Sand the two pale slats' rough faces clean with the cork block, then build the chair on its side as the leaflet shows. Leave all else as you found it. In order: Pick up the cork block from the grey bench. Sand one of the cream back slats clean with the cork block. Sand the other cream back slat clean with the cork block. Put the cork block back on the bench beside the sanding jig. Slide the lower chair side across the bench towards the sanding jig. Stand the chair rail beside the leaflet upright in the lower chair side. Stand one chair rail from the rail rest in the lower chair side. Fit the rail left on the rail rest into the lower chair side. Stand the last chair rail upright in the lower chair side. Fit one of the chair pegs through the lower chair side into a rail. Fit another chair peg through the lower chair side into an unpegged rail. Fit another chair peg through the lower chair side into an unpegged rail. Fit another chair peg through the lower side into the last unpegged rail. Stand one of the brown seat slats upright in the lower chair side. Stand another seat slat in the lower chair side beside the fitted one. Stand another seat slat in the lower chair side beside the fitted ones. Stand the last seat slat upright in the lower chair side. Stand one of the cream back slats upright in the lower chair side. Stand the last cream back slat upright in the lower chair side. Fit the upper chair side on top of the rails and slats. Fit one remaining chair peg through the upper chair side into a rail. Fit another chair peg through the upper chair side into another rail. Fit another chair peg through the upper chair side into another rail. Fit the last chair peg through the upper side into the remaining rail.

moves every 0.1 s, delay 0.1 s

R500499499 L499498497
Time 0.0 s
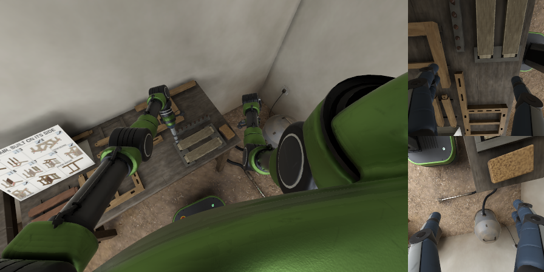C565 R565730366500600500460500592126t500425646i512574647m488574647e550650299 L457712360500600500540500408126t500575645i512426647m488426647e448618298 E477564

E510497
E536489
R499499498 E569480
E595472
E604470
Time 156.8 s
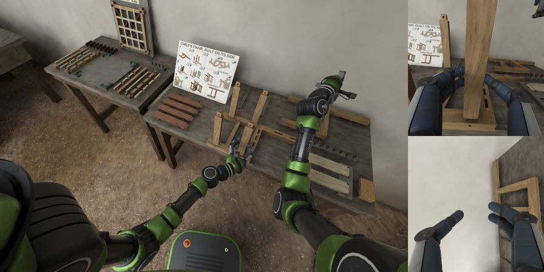C555 R639620394573544553481587454044t500469645i512530646m488529646e571646281 L548674359545501589589500455028t500520644i512475645m488475646e450659254 E508555

L499506499
L499505499
hold
L499499499500500500500
hold
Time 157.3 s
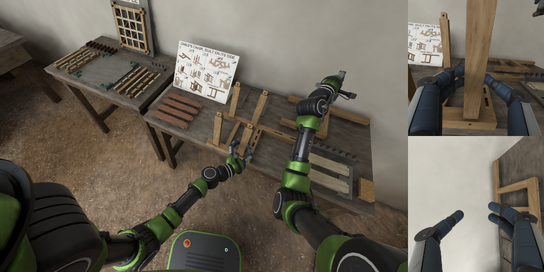C555 R639620395573544553481587454044t500469645i512530646m488529646e571646282 L548675359545501589589500455028t500520644i512475645m488475646e450659254 E508555

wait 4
Lt500476490i500521492m500524491
Lt500488496i500510497m500512497
Lt500501500i500500501m500500501
Lt500502500i500498500m500498500
Lt500502500i500497500m500497500
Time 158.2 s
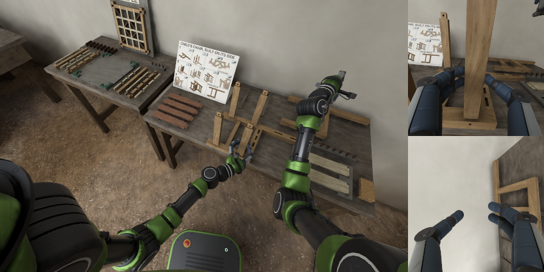C555 R639620394573544553481587454044t500469645i512530646m488529646e571646281 L548675359545501589589500455032t500523645i512473646m488473646e450659254 E508555

Lt500503500i500497500m500497500
Lt500508500i500495500m500495500
Li500496501m500497500
Lt500506501i500499501
hold
Li500501500
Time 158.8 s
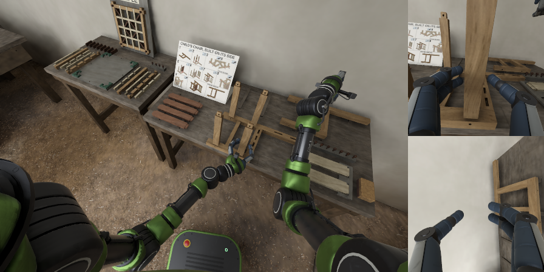C555 R639620394573544553481587454044t500469645i512530646m488529646e571646281 L548675359545501589589500455045t500531645i512469646m488469646e450659254 E508555

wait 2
L491499488
L480499481502500501500
L461499485505500503500
L445497499510499504500
L435497510512498505500
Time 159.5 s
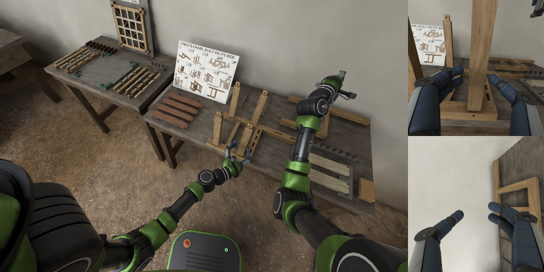C555 R639620394573544553481587454044t500469645i512530646m488529646e571646281 L540675355545499589589503455045t500532646i512470646m488469646e444659246 E508555

L432496515512496506500
L433496518510494506500
L434495520509491505500
L435495523507487504500
L437493526505485504500
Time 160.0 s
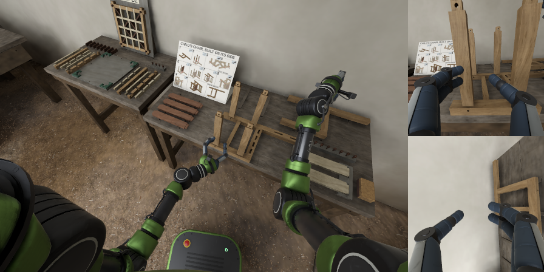C555 R639620394573544553481587454044t500469645i512530646m488529646e571646282 L509673363538488592592518465045t500532646i512470646m488469646e443658238 E508555

L438493528504482503500
L438492529503481502500
L437492527502479501500
L437491526501479501500
L436491522501478501500
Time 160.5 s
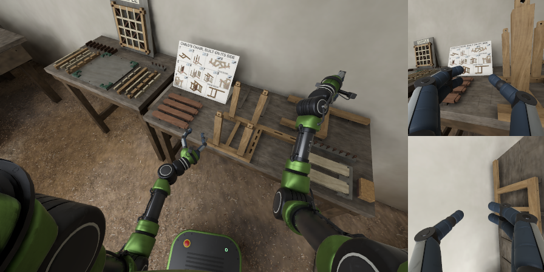C555 R639620394573544553481587454044t500469645i512530646m488529646e571646282 L485671374515485598597522488045t500532646i512470646m488469646e446658237 E508555

L435490519501477501500
L434490514501477502500
L433490510501477502500
L433490506501478503500
L432490503502479504500
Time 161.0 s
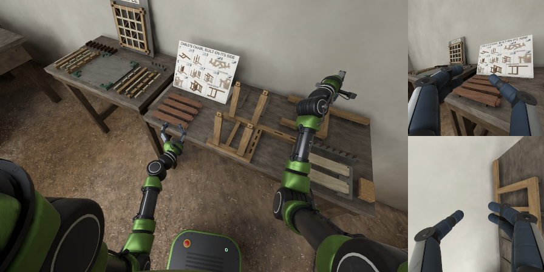C555 R639620394573544553481587454044t500469645i512530646m488529646e571646281 L456667381485484597595525519045t500532646i512470646m488469646e448658237 E508555

L432490501501480506500
L431491500501480508500
L431491501500481509500
L431491501500482510500
L432491502499484511500
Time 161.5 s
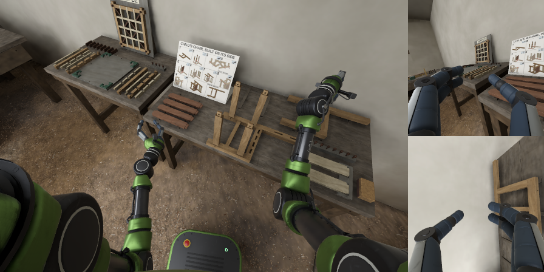C555 R639620394573544553481587454044t500469645i512530646m488529646e571646282 L427663381460480589583534545045t500532646i512470646m488469646e450658240 E508555

L431491503498485511500
L431490503497486511500
L431490503497486511500
L431489502496487511500
L431488501496488511500
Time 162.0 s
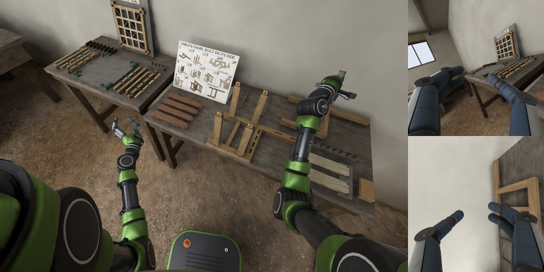C555 R639620394573544553481587454044t500469645i512530646m488529646e572646281 L397659383446474580565548559045t500532646i512470646m488469646e449659249 E508555

L431486499495489511500
L432485497495489510500
L432485494494490510500
L433484492493491510500
L433482488492492510500
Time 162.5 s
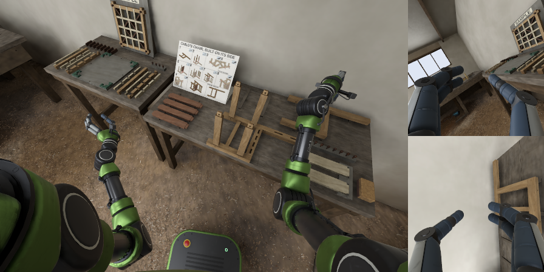C555 R639620394573544553481587454044t500469645i512530646m488529646e572646281 L368653382439471574547562563045t500532646i512470646m488469646e442658259 E508555

L437482486492492509500
L455487488495494506500
hold
L494498497499499501500
L500498499
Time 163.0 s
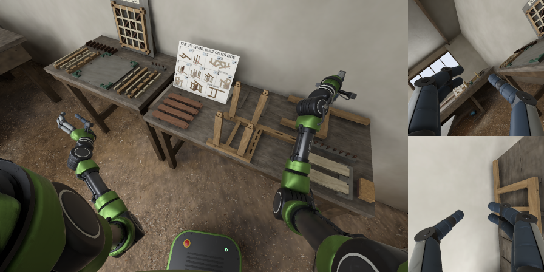C555 R639620394573544553481587454044t500469645i512530646m488529646e572646281 L348648378436470571535571561045t500532646i512470646m488469646e436657264 E508555

hold
hold
B500496500
B499485500
B498469500
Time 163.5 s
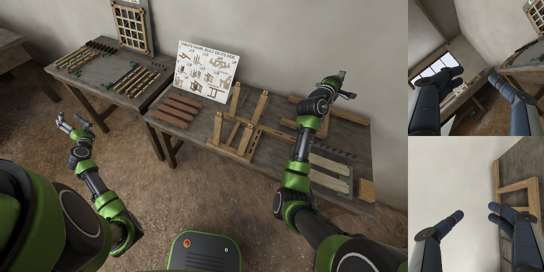C555 R639619394573543553482587454044t500469645i512530646m488529646e574646281 L349648378436471571535571561045t500532646i512470646m488469646e439657263 E508555

B497455500
B497446500
B497444500
B497448501
B497459501
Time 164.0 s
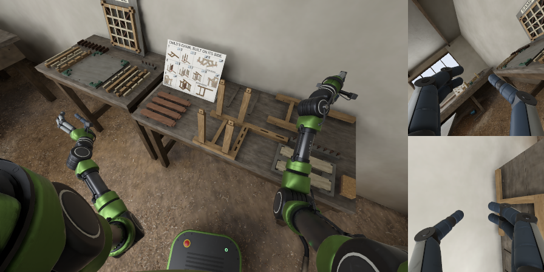C555 R639620394573544553481587454044t500469645i512530646m488529646e573646281 L348647378436470571534571561045t500532646i512470646m488469646e437657263 E508555

B498475500
hold
hold
hold
L500500499
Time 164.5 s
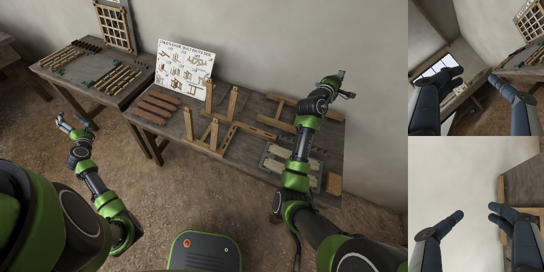C555 R639619395573543553482587454044t500469645i512530646m488529646e572646282 L348648378436470571535571561045t500532646i512470646m488469646e436657264 E508555

hold
hold
hold
hold
hold
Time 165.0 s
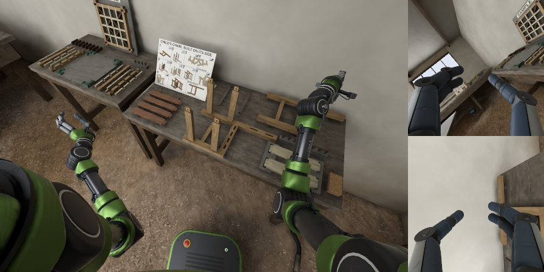C555 R639620394573544553481587454044t500469645i512530646m488529646e571646281 L348647378436470571535571561045t500532646i512470646m488469646e436657264 E508555

R492516498493500501500t500505500i500495500m500495500
R487533497485501501500t500511500i500489500m500489500
R482547496479501502500t500511500i500489500
R480551496477502502500t500502500i500498500m500499500
R480551496477502502500t500512496i500491497m500491497
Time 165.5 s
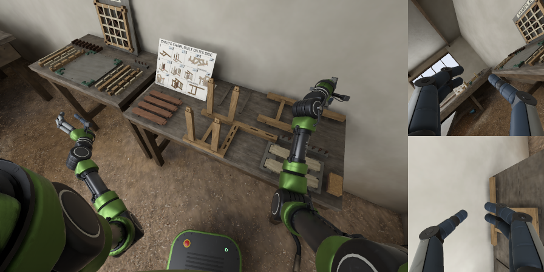C555 R635631394573553544480578441025t500479645i512521646m488520646e569647281 L348648378436470571535571561045t500532646i512470646m488469646e436657264 E508555

R479552496477502502500t500501500i500499500m500499500
R480551496477501503500t500512496i500490498m500491498
R480552496478501503500t500498502i500501502m500501502
R481551496478501503500t500505499i500496499m500496499
R480552497478501503500t500513494i500489496m500489496
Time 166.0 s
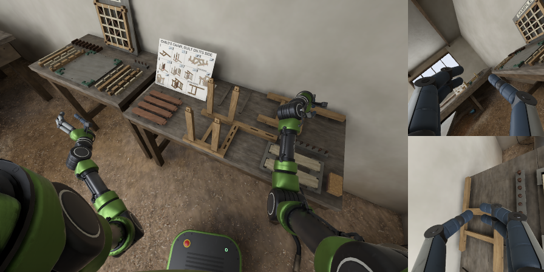C555 R626653392572566523476554419013t500485644i512515646m488516646e566646282 L348648378436470571535571561045t500532646i512470646m488469646e436657264 E508555

R480551497477502503500t500497502i500502501m500501501
R479551497477502503500i500505502
R480551496477502503500
R480551496477501503500
R480552496478501502500t500498500
